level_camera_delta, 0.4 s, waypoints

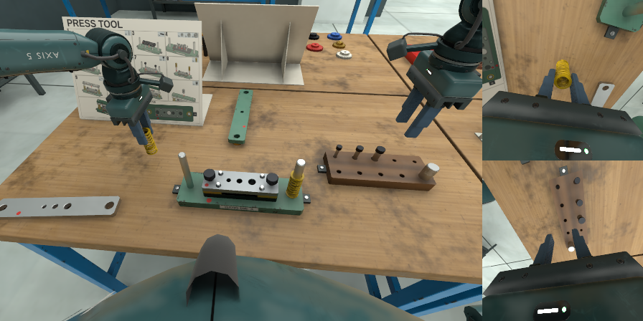R 332 283 353, 0 100 0, 9 0 100, 36. L -242 378 428, 0 100 0, -9 0 -100, 29. Base. Head -5 48. Camera 1325, 0 74 67, 100 0 0

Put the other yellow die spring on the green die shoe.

R500500500 L588393421500500500471 B500500500
